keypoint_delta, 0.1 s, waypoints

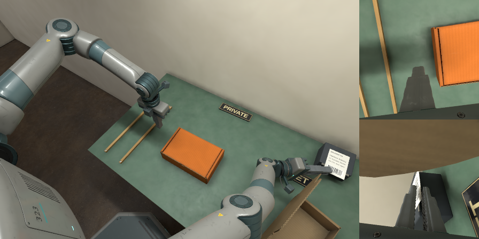R 519 867 321, 98 21 1, -21 98 0, 11. L -165 787 534, 0 100 1, 83 0 -55, 0. Base. Camera 946, -7 81 58, 100 9 0

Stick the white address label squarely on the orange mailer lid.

R499498500498514499503491500 L500501501506500497498500502 B500500500
